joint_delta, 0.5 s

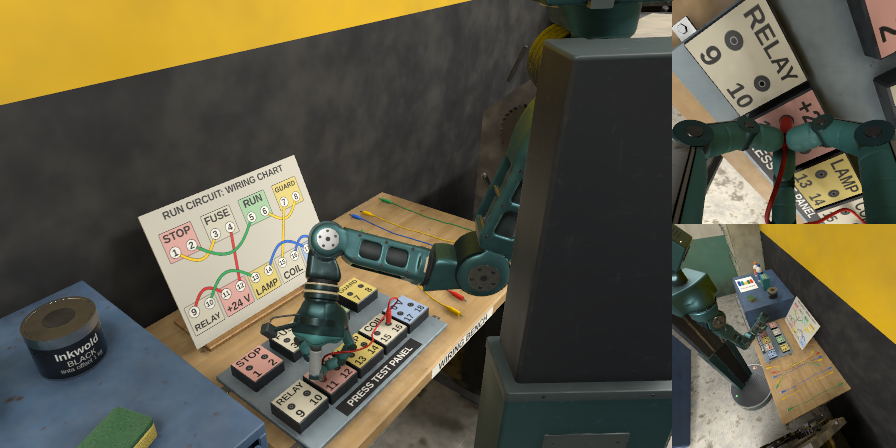R joints -85 10 95 40 -98 104, 43 370 66, 0 1 -100, 98 -18 0, 5, tips 0 -10 137, 10 6 136, -10 6 138. Torso joints 775. Base. Camera -655 310 757, 87 3 -48, 1 -100 -4

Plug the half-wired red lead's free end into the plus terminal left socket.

R500503465496521482518t500524477i470483466m530483463 T499 B500500500
